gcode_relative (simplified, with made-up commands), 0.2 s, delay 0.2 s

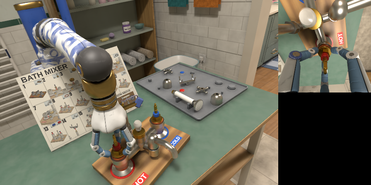R 722 -3 114, 2 -2 -100, 84 -55 3, 40, tips 0 -28 147, 24 14 147, -25 14 146. Base. Camera 1072 -104 498, -74 42 -52, 56 82 -13

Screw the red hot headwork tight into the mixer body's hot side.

G91 G1 X0.0 Y0.0 Z0.0 A0.2 B0.4 C23.5 S39.8
